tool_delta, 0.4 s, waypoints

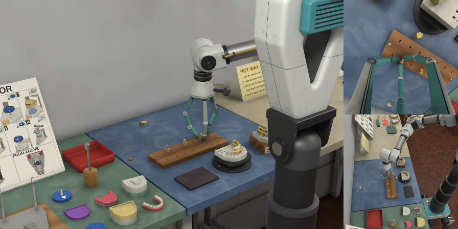R 94 840 1662, 0 100 0, -80 0 -60, 17, tips 0 -10 199, 14 9 200, -16 9 199. Base. Camera 869, 0 42 91, 100 1 0

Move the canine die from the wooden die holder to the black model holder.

R500500500500500500494t500507500i498499499m502499499 B500500500
